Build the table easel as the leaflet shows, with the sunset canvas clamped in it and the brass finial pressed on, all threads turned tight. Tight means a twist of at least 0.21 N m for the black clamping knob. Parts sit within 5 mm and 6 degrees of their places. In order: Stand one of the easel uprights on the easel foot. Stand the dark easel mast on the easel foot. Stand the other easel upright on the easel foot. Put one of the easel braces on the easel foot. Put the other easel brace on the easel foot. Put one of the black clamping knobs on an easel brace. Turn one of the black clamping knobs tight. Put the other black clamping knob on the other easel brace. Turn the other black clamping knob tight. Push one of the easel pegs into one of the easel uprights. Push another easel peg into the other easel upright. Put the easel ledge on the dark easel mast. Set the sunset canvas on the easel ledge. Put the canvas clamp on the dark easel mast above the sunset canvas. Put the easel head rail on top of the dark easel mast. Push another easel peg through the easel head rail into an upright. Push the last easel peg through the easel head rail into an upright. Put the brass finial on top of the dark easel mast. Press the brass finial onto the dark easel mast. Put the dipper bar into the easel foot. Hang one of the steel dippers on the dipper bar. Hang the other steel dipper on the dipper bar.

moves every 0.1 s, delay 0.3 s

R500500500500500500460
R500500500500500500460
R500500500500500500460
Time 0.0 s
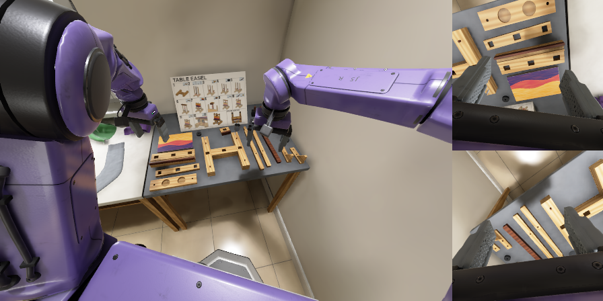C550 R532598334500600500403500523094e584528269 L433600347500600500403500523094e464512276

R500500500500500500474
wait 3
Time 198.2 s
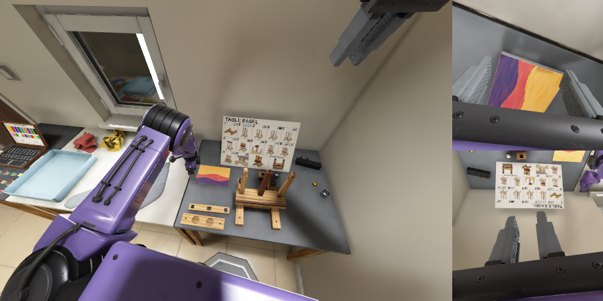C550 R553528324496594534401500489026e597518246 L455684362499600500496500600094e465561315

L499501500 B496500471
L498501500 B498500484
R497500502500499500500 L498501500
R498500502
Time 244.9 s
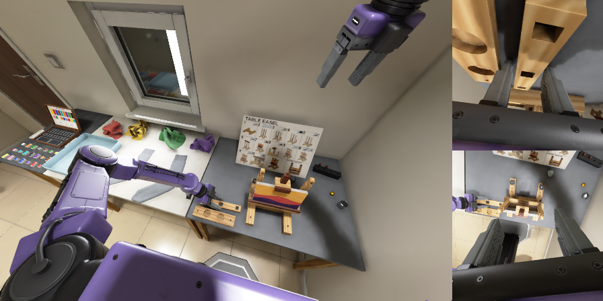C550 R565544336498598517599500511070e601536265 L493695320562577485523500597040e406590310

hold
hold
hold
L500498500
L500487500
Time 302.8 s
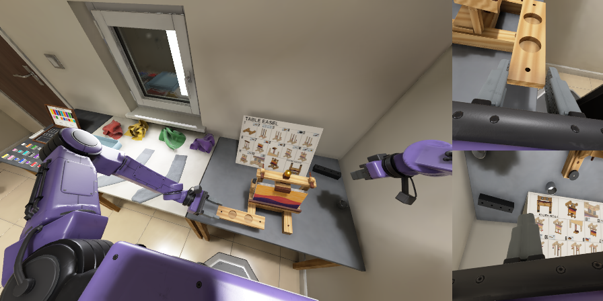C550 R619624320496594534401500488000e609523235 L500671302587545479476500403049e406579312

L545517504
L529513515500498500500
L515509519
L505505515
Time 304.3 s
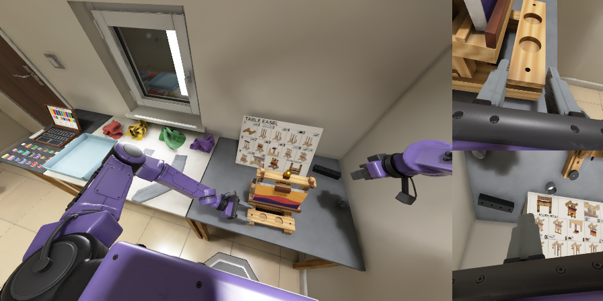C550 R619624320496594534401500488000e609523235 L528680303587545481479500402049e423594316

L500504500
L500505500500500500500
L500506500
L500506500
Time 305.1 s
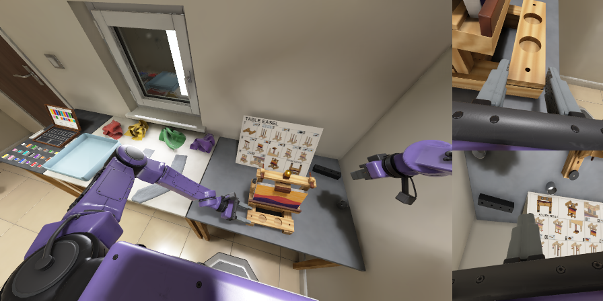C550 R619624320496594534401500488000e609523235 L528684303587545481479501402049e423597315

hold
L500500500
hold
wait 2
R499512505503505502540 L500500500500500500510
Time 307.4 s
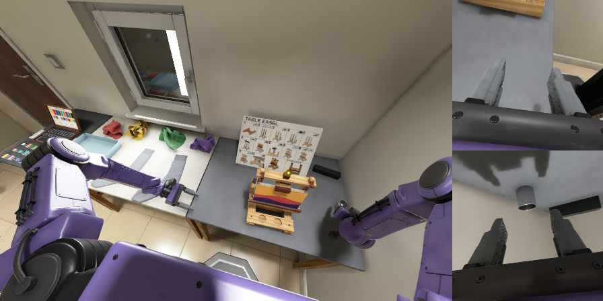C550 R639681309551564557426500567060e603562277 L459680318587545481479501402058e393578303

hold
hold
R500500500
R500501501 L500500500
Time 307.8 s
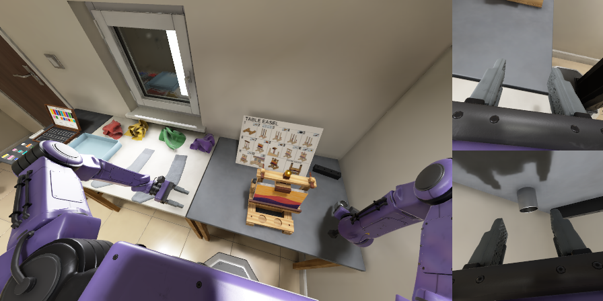C550 R640681310552564556426500568060e603562277 L451680320587545481479501402058e392578302

R505507506
R511514512
R516520517
R518522519
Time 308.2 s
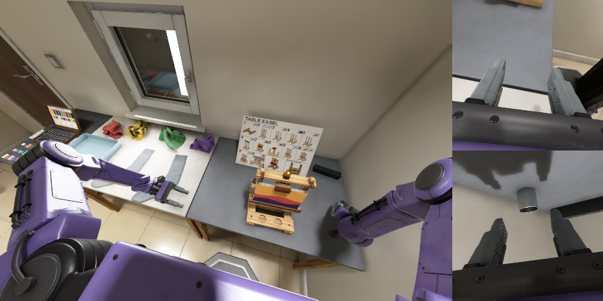C550 R640682310552564557426500568060e603563277 L451680320587545481479501402058e392578302

R516520517
R511515513
R506508507
hold
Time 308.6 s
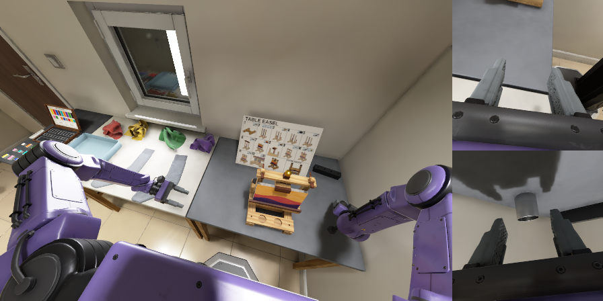C550 R645689316552564556426500568060e604572277 L451680320587545481479501402058e392578302

hold
hold
R500500499500500500460
R500500499500500500460
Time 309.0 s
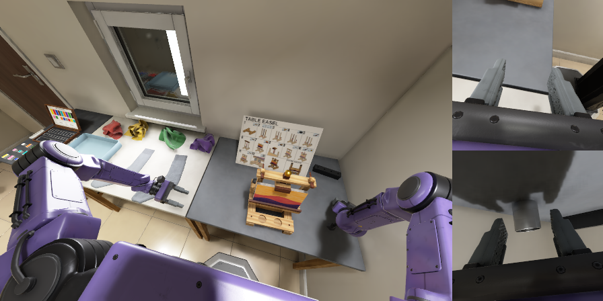C550 R648692319552564556426500568060e605574277 L451681320587545481479501402058e392578302

R500500500500500500460
R500500500500500500490
R500493500500500500490
R500481500500499500490
R491472497498494499500
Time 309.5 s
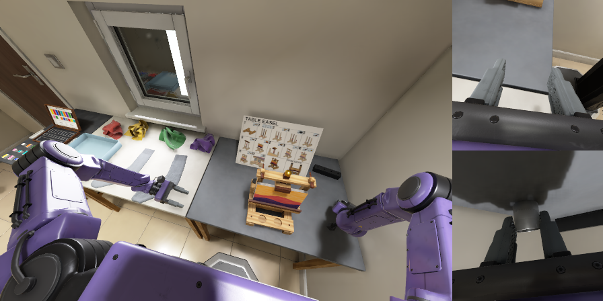C550 R648692319552564556426500568034e605574277 L451681320587545481479501402058e392578302

R475471490494484498500
R456479481491474498500
R442489475490467498500e496475497
R434496471491464499500
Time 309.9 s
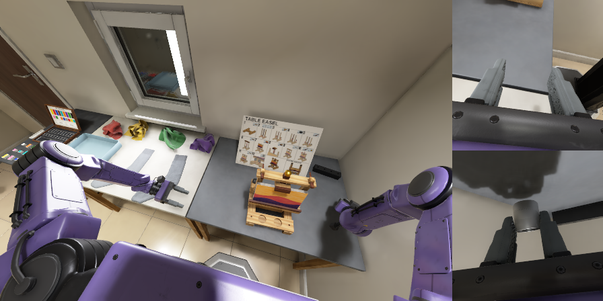C550 R644684317548566559421503561034e604565277 L451680320587545481479501402058e392578302

R430496469493463500500
R431492467496462502500
R433486464498462503500
R433482464500462504500
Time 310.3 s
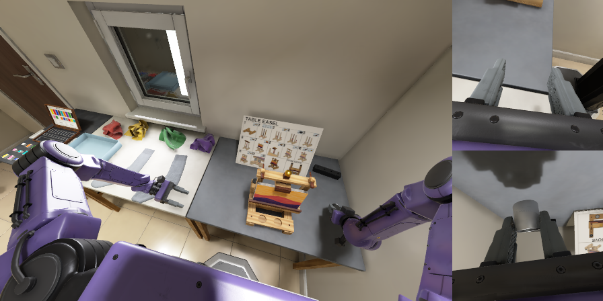C550 R621680307522572566403510522034e602557276 L451681320587545481479501402058e392578302

R432481466502464505500
R429483472504466506500e504494494
R426486478507468507500
R424490485508471508500
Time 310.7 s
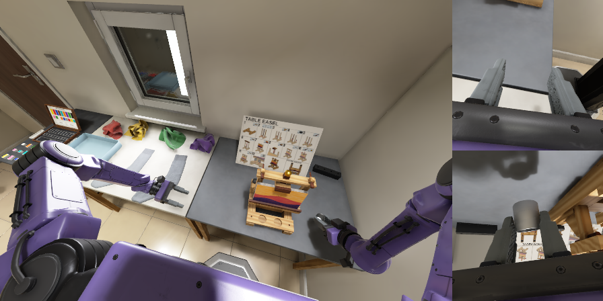C550 R597674294487573567403506475034e602552275 L451680320587545481479501402058e392578302

R424494493507474508500
R426498504505478506500
R431502516502483503500
R439504524500487501500
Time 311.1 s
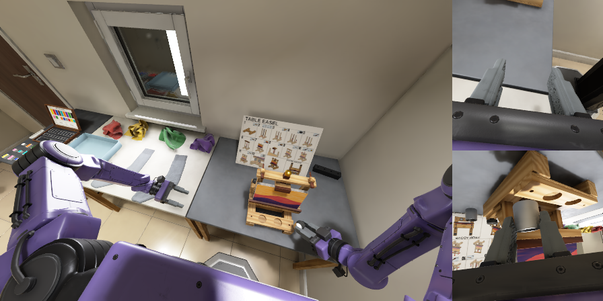C550 R569670288457565562419502442034e602554275 L451680320587545481479501402058e392578302

R449505527498491500500
R465509521497494500500
R482516511
R494516503
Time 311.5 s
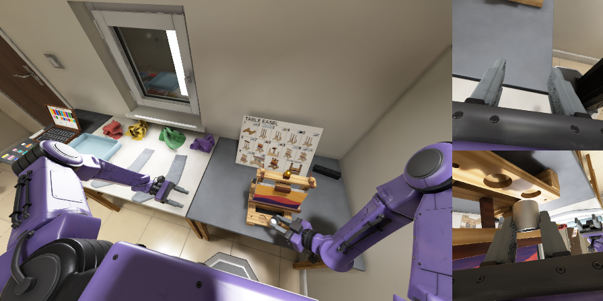C550 R546671296444563554431501428034e592555282 L451681320587545481479501402058e392578302

R500510500
hold
hold
R500500500
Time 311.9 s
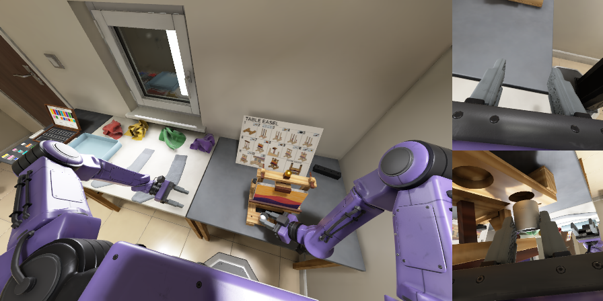C550 R541676298443564551433499426034e588560285 L451680320587545481479501402058e392578302

hold
hold
hold
hold
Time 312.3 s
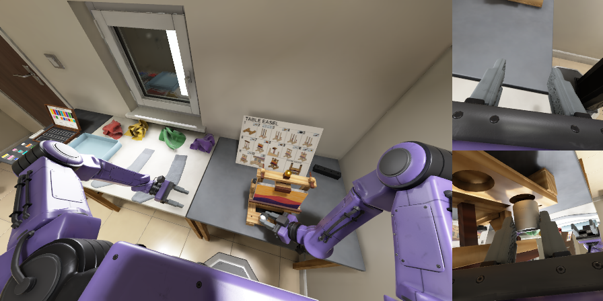C550 R542676299443564551433499426034e588560285 L451681320587545481479501402058e392578302

hold
R500501500
R500502501501500499500
R500503502
R500503501
R500503500
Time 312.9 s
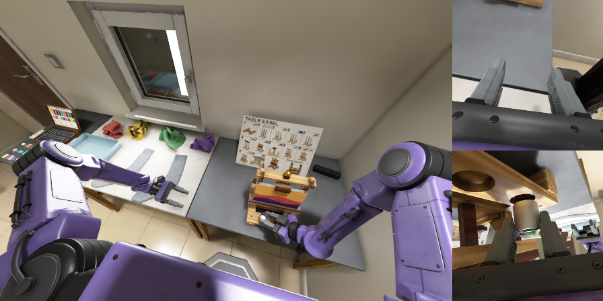C550 R542677299443564551433499426034e588560285 L451680320587545481479501402058e392578302

R500504500
R500506500
R500507500
R500507500
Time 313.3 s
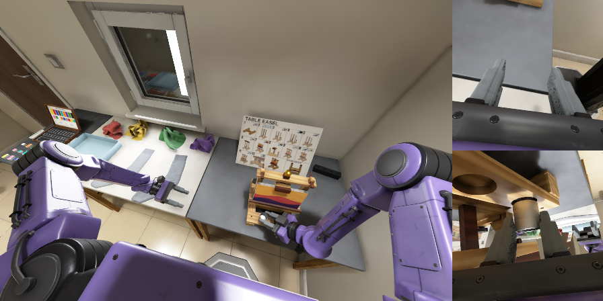C550 R542678299444564552433500426034e588561285 L451680320587545481479501402058e392578302

R500506500
R500504500
hold
hold
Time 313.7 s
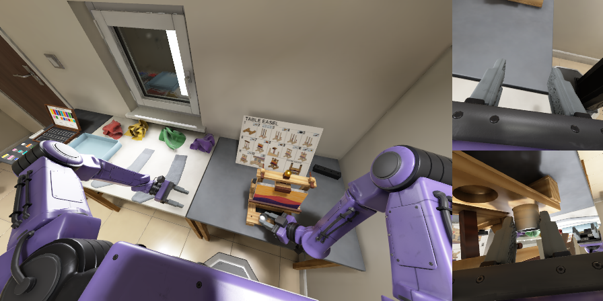C550 R542680299444564552433500426034e588564286 L451680320587545481479501402058e392578302

R501500500
hold
R501499500
hold
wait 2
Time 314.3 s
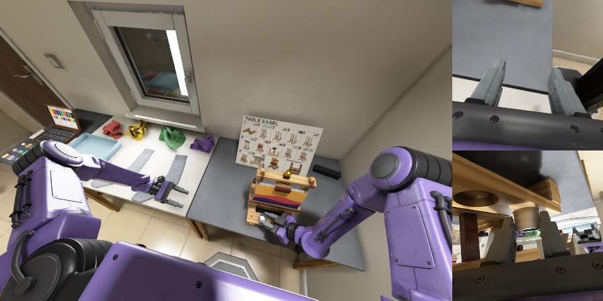C550 R542681299443564552433500426034e588564286 L451681320587545481479501402058e392578302

R500500500500500500526
hold
hold
hold
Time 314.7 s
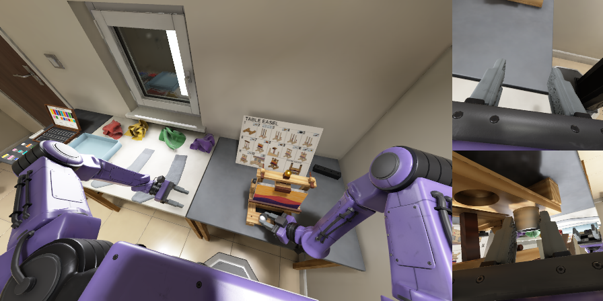C550 R542681299444564552433500426039e588564286 L451680320587545481479501402058e392578302

R501498499
R509490492
R520482484500499499500
R536480471499498496500
R547484461498496493500
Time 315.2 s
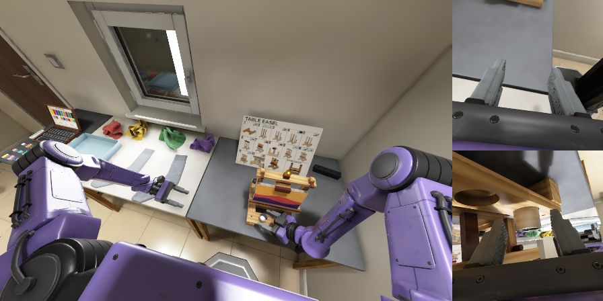C550 R542680299444564552433500426060e588563285 L451680320587545481479501402058e392578302

R550490450497494490500
R546496443496491489500
R537499440500484488500
R527500442506475487500
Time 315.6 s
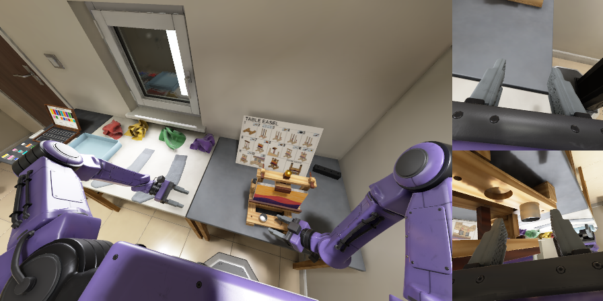C550 R558673285447570548436504423060e595554280 L451680320587545481479501402058e392578302

R519501456513468486500
R515503473518464486500
R514504490522463486500
R515505498523463486500
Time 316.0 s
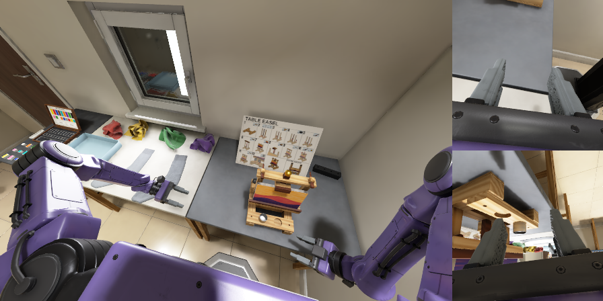C550 R569673266447576539456515412060e601554276 L451680320587545481479501402058e392578302

R517506503524464485500
R519508506524464484500
R522510508523464483500
R524511511522465482500
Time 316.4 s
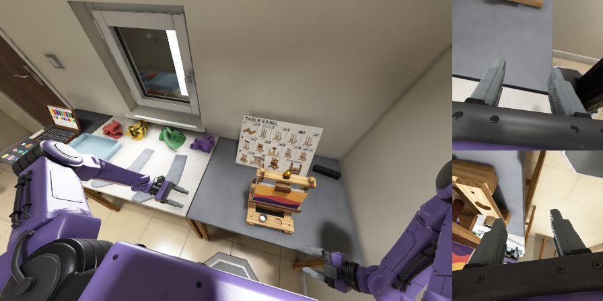C550 R574674262444575534505544410060e604555274 L451680320587545481479501402058e392578302

R528512516521465481500
R531513521521465479500
R535514530521466477500
R536513539520468476500
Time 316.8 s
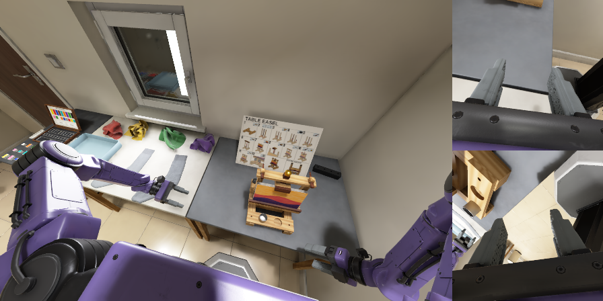C550 R584679267446578531557561445060e606555273 L451680320587545481479501402058e392578302

R534511552519471476500
R530507564518474476500
R522502572517479478500
R514497575515484480500
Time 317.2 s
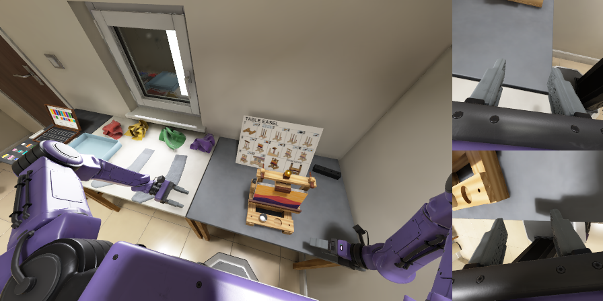C550 R595683278456584531585550486060e605555274 L451680320587545481479501402058e392578302

R506493576514488483500
R499489576513491486500
R493485575512494488500
R489483572511496490500e477497511
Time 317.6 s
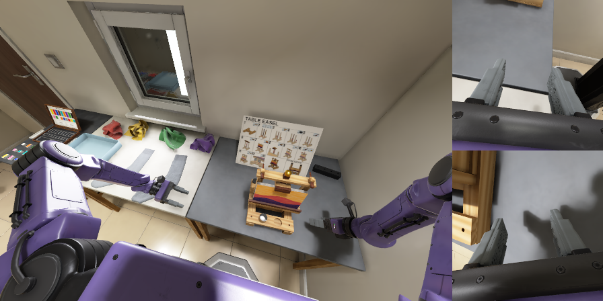C550 R603684304470587539595524519060e598554278 L451680320587545481479501402058e392578302

R487484566509498492500e479500510
R487487557508498494500
R489498541
R491508527503500499500
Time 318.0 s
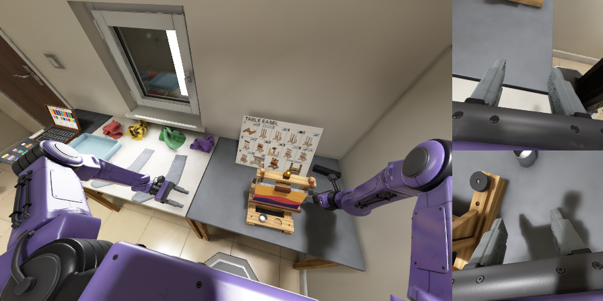C550 R601678331479584550595506530060e590554283 L451681320587545481479501402058e392578302

R495510513
hold
hold
R500500499
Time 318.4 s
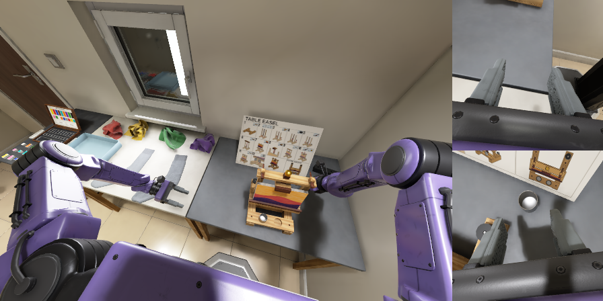C550 R597678346482582554595500531060e586558286 L451680320587545481479501402058e392578302

hold
hold
hold
R499509506
